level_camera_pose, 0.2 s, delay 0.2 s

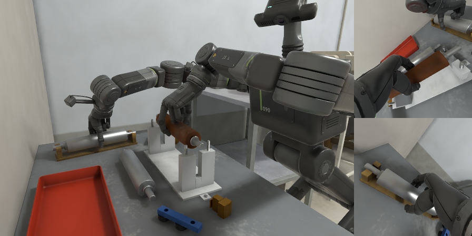R -286 304 787, 0 100 0, -54 0 84, 60, tips 14 10 124, 24 84 125, 6 84 125, -10 40 66, -21 39 59. L -5 214 641, 0 100 0, 91 0 42, 36, tips 15 -21 124, 24 -72 126, 6 -72 125, -10 -42 56, -22 -42 51. Base. Camera 340, 0 27 96, 100 0 0
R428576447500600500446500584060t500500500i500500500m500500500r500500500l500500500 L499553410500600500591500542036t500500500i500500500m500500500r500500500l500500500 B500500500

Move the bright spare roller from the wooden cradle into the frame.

R428576447500600500446500584059 L490541399498600499591502542021t505457482i497524493m499522491r500500501
